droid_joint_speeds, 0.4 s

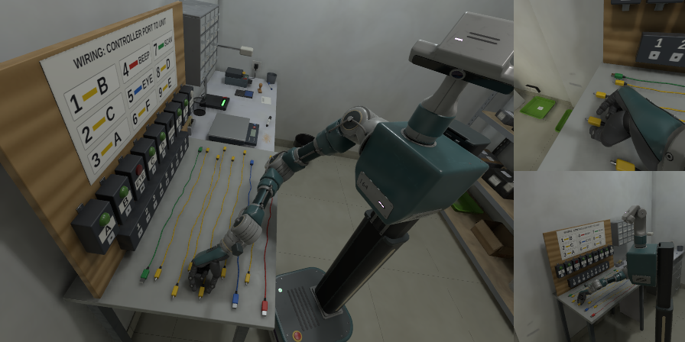R joints 27 28 -56 97 2 -52 100, 563 13 798, 23 55 -80, 92 -38 0, 15, tips 15 26 124, 15 67 126, 6 43 75, -10 40 66, -21 39 59. Torso joints 731. Base. Camera 610 337 1562, -32 -69 -65, -94 30 15

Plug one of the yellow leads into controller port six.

[0.00, 0.00, 0.00, -0.01, 0.00, 0.01, 0.00, 0.92, 0.000, 0.010, 0.002, 0.001, -0.019, 0.000, 0.000, 0.000, 0.000, 0.000, 0.000, 0.000, 0.000, 0.000, 0.000, 0.000, 0.000, 0.000, 0.000]
